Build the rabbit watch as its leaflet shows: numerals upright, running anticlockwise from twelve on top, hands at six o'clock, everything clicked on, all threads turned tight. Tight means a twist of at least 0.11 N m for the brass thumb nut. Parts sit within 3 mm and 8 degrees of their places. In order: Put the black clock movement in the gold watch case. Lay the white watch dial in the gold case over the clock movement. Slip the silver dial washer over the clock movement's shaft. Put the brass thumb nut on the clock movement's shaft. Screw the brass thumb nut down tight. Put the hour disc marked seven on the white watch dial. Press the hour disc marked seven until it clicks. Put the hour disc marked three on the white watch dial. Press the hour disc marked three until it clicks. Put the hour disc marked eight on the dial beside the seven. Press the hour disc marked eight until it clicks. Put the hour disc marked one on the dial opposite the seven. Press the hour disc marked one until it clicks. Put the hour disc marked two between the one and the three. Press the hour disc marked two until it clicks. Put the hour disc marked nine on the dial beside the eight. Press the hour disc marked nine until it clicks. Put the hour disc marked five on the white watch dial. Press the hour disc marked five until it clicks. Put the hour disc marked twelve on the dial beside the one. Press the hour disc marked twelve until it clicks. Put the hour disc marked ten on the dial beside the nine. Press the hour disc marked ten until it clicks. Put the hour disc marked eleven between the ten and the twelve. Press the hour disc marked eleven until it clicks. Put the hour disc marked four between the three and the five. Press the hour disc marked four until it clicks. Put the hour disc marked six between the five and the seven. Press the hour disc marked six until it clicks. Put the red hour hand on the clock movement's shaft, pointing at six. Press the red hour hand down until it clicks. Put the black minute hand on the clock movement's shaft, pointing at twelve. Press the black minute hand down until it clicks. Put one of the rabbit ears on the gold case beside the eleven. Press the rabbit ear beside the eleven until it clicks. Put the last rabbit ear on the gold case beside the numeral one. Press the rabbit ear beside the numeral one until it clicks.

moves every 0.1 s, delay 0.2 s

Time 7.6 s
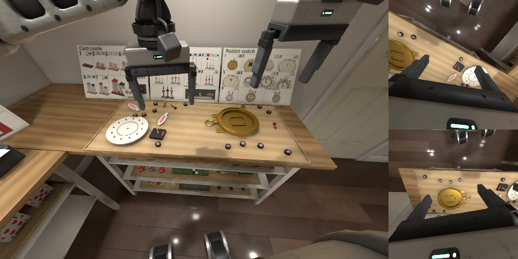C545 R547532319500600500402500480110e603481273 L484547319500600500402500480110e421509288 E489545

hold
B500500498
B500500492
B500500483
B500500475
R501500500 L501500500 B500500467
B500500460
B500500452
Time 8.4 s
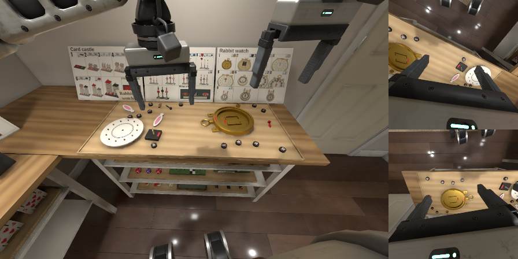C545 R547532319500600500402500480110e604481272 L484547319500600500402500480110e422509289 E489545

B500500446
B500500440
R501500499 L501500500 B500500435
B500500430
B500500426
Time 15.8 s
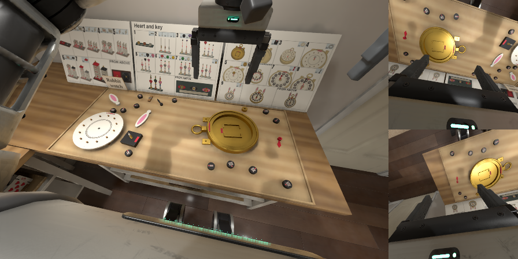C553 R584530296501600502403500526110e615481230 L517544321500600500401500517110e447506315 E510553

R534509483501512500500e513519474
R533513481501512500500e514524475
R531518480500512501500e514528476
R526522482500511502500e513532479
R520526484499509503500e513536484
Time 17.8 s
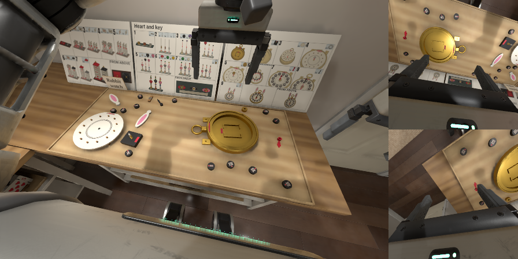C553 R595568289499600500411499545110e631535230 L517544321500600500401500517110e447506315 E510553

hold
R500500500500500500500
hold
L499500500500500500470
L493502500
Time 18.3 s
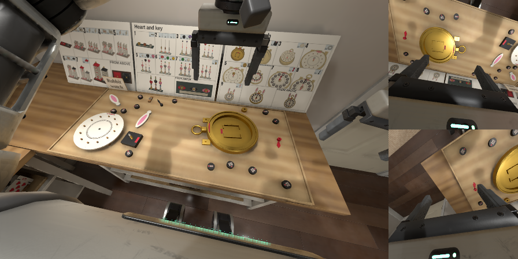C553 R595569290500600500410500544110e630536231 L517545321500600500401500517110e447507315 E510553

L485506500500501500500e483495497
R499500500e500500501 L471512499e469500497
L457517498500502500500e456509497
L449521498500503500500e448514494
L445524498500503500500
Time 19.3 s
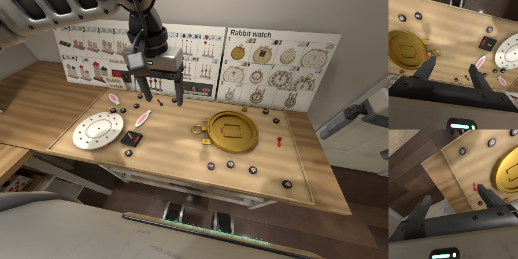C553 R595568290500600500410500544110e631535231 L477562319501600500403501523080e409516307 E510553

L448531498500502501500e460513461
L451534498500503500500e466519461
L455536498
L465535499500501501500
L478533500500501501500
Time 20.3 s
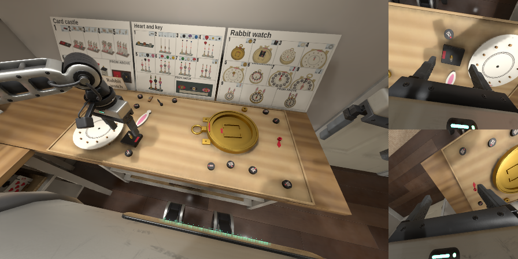C553 R595568290500600500410500544110e631535231 L440593318500600500404500529080e381530277 E510553

hold
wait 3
L501505500
L502510500
L502516500
L501520500
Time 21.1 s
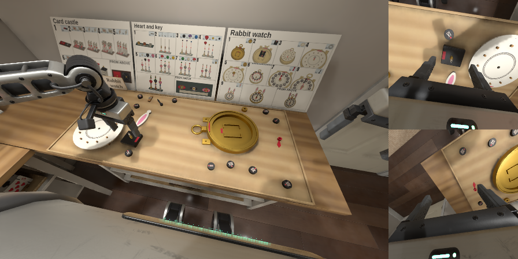C553 R595568290500600500410500544110e631535231 L440595318500600500404500529080e381531278 E510553

L500521500
L499518500
L500510500
L500503500
hold
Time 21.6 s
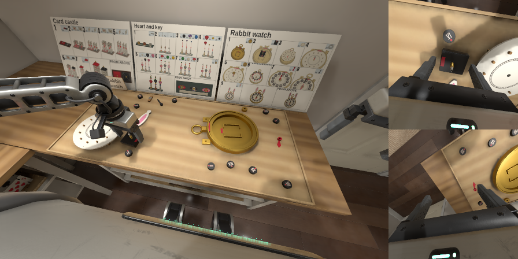C553 R595568290500600500410500544110e631535231 L440604318500600500404500529080e382533279 E510553

hold
L500500500500500500460
L500500500500500500460
L500500500500500500460
L500500500500500500490
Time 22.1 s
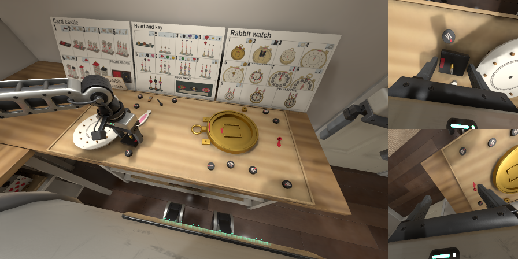C553 R595568290500600500410500544110e631535231 L440605318500600500404500529061e382533279 E510553

L500500500500500500490
L500500500500500500490
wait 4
L500493500
L503485500500498500500
L515481501500486500500
L528482503500473500500e514496523
L539486504500462500500
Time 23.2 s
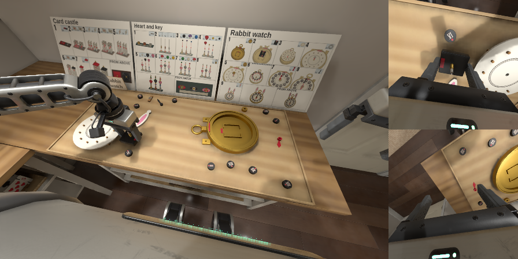C553 R595568290500600500410500544110e631535231 L442601318500600500403500525061e382533279 E510553

L545489505500455500500
L548493505500453499500
L548495505500452499500
L548496504500452500500
L548497504500452500500e541503529
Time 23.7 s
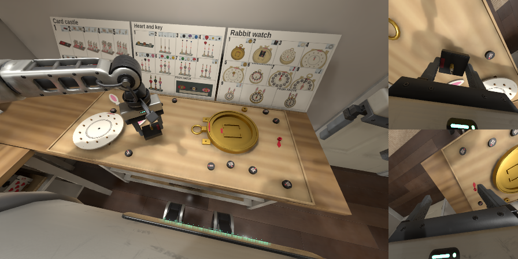C553 R595568290500600500410500544110e631535231 L465595320500600500414500450061e394533296 E510553

L549498505501452499500e544500526
L549498505501451499500e545502522
L548498505500451500500
L547499505500452500500
L548500504500452499500
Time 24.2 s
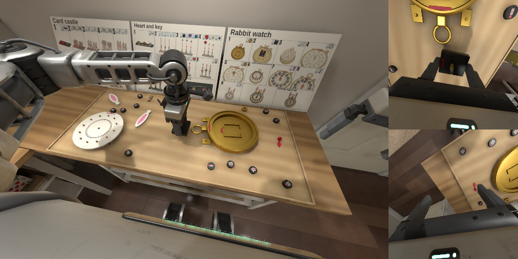C553 R595568290500600500410500544110e631535231 L494593324500600500497500400061e423535314 E510553

L548500504501452499500
L548501505501452500500
L548502505500452500500
L547503505500453500500
L545504505501455500500
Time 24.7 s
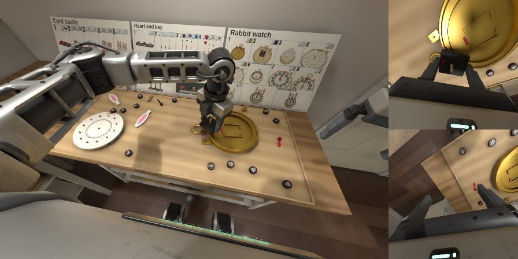C553 R595568290500600500410500544110e630535231 L521594326500600499578500437061e449538317 E510553

L538506504501462499500
L529509503501471499500
L516510502501483500500
L505509501
L500506500
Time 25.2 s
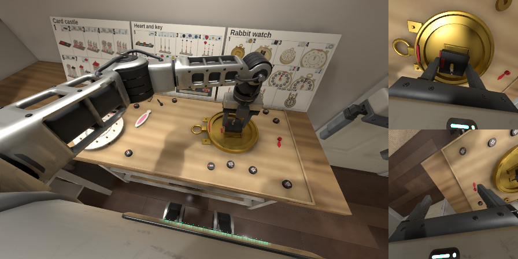C553 R595568290500600500410500544110e631535231 L538597328500600500600500492061e467540314 E510553

L499504500
hold
hold
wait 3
L500501501
L500503501500500499500
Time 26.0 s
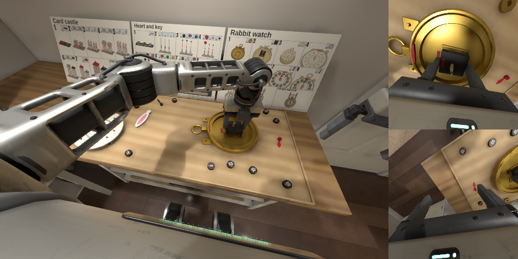C553 R595568290500600500410500544110e631535231 L539599328500600500600500494061e468542314 E510553

L500505500
L500506500
L500507500
L500506500
L500506500
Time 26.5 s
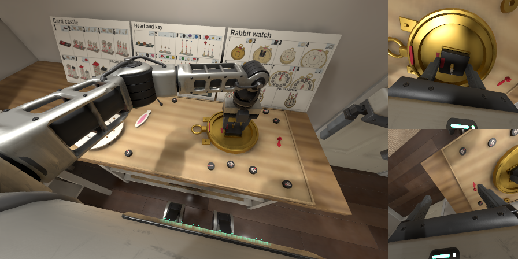C553 R595568290500600500410500544110e631535231 L539602328500600500600500494061e468543313 E510553

L500505500
L500503500
hold
hold
L500501500500500500513
hold
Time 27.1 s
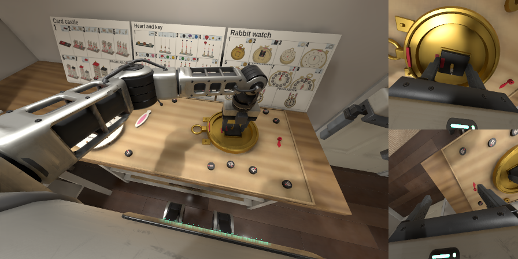C553 R595568290500600500410500544110e631535231 L539604328500600500600500494061e468544313 E510553

hold
hold
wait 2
L500490500500500500536
L498480500500501500500
L487473501500507500500
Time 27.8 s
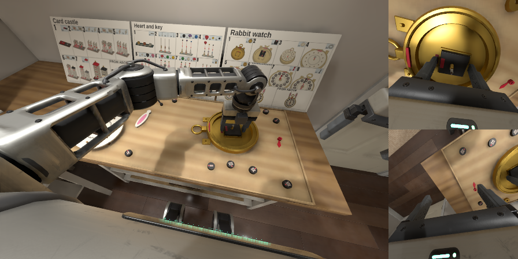C553 R595568290500600500410500544110e631535231 L539604328500600500600500494074e468543313 E510553

L472471503500514500500
L456475504499522500500
L444482504499528500500
L438488505500531500500
L436491505500533501500
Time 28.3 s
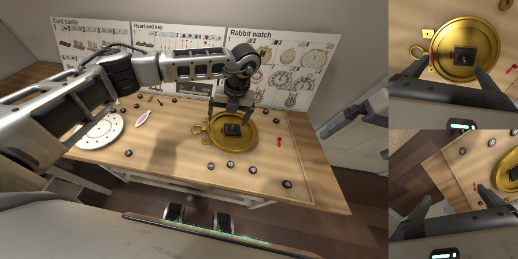C553 R595568290500600500410500544110e630535231 L527591329501600500597499474110e456537317 E510553

L435494505500533501500
L436497505499533501500
L436499505499533501500
L436499505500533500500
L436500505500532500500
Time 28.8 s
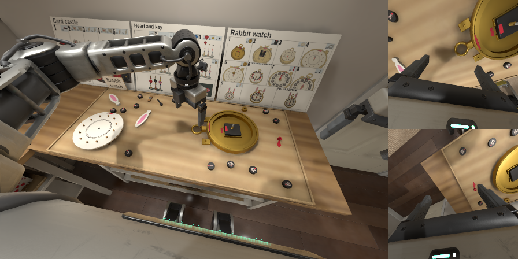C553 R595568290500600500410500544110e631535231 L492586332500600500564500423110e423534314 E510553

L436501505500532501500
L436502505500533501500
L436503504499533501500
L437504505499532500500
L437504506500533500500
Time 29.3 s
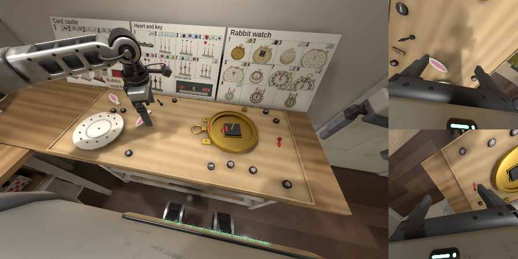C553 R595568290500600500410500544110e631535231 L453587334500600500501500400110e391533292 E510553

L437505505500533501500
L437506505500533501500
L438507505500532500500
L440508504500531500500
L450510504501526500500
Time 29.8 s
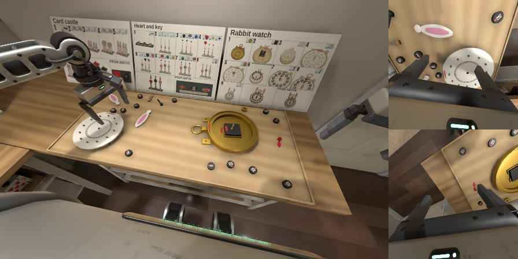C553 R595568290500600500410500544110e631535231 L422589337500600500448500415110e381531277 E510553

L462512503500520501500
L480512502500511501500
L494510500
L500506500
L500503500
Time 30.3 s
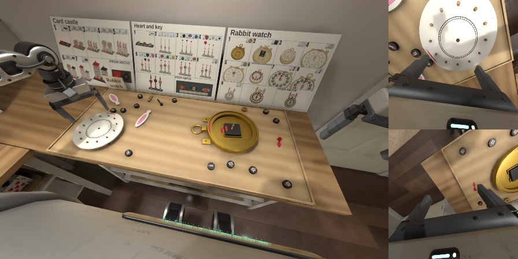C553 R595568290500600500410500544110e631535231 L398595338500600500417500444110e377531269 E510553

hold
L500501500
hold
hold
hold
L502506500
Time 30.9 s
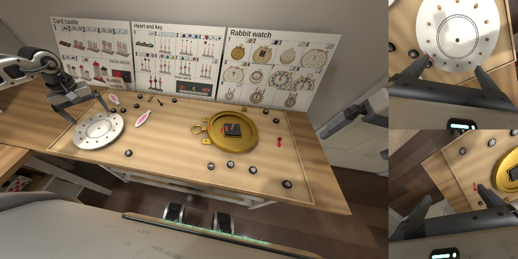C553 R595568290500600500410500544110e631535231 L398597338500600500418500443110e377531270 E510553

L503512499
L502514499
L501512500
L500507500
hold
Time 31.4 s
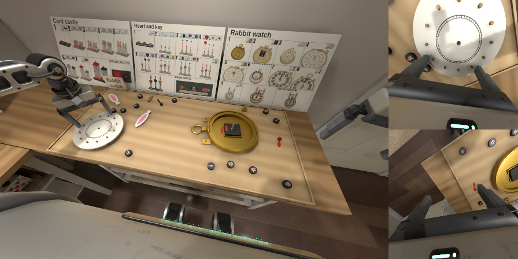C553 R595568290500600500410500544110e631535231 L399601338500600500418500443110e378532270 E510553

L500500500
hold
L500500500500500500460
L500500500500500500460
L500500500500500500460
L500500500500500500490
L500500500500500500490
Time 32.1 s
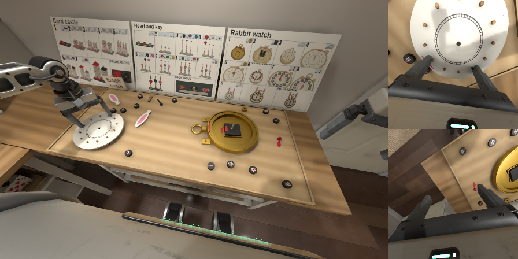C553 R595568290500600500410500544110e630535231 L399603338500600500418500443100e378532271 E510553

L500500500500500500490
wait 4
L500495500
L502489500
L514481498500495500500
L528476496500490500500
L542478494500485500500e503495510
L552483493499480500500
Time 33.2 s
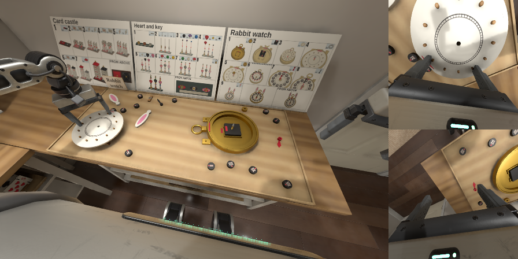C553 R595568290500600500410500544110e631535231 L403597337500600500421500439100e378531271 E510553

L557487492499478499500
L558491492500478499500
L558493492500478500500
L559493492500478500500
L559494492500478499500e524501533
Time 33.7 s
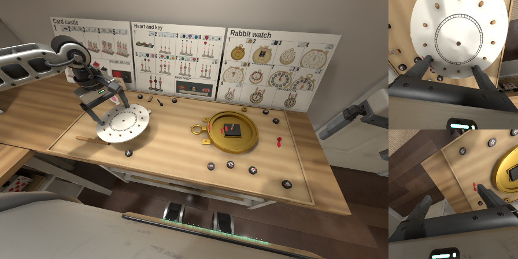C553 R595568290500600500410500544110e631535231 L429590334500600500446500416100e382531279 E510553

L559496491500478499500e529501534
L559496491500478499500e535501535
L559497492500477499500
L558498492500477500500
L558498492500478499500
